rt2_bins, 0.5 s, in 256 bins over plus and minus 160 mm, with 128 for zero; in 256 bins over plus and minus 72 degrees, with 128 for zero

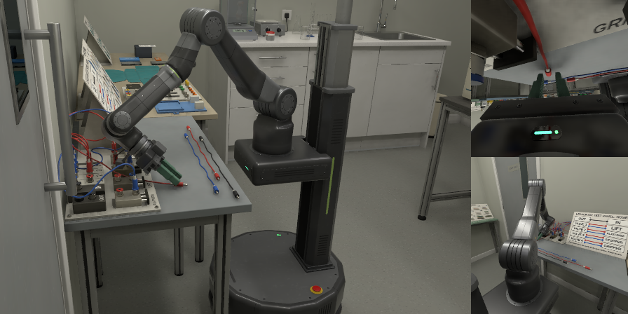R 460 279 25, -70 23 -67, -32 -95 1, 23. Base. Camera 650 1490 590, -27 -89 -38, -96 28 4

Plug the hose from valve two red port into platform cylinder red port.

0 125 129 121 128 129 128 255 128 128 128
